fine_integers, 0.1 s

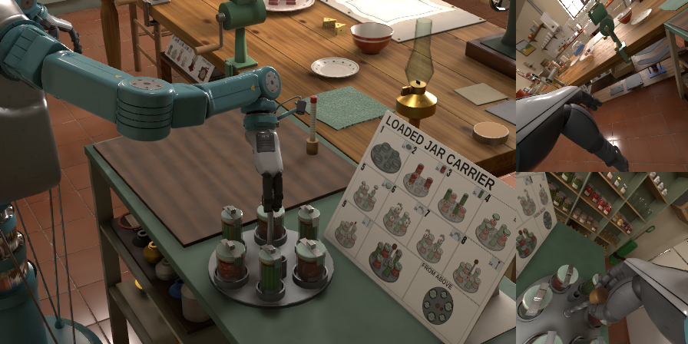R 315 -618 165, 0 0 -100, -63 -78 0, 26, tips 14 26 124, 24 67 125, 6 67 125. L 435 333 137, 0 0 -100, -97 -23 0, 96, tips 15 12 123, 21 -106 124, 4 -106 125. Base. Camera -605 -1577 1036, 58 63 -52, 73 -68 -1
31542,-61774,16475,-29574,10516,2,2604,1397,2602,12416,2354,6672,12533,577,6739,12515,43545,33283,13733,-24630,19501,-26,9600,1517,1198,12310,2121,-10567,12424,410,-10620,12530,0,0,0

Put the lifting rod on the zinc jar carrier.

31502,-61744,16572,-29840,9739,1,1249,1447,2797,12366,2356,6573,12483,577,6689,12464,43527,33323,13702,-24634,19504,-31,9600,1514,1198,12310,2122,-10567,12424,410,-10620,12530,0,0,0
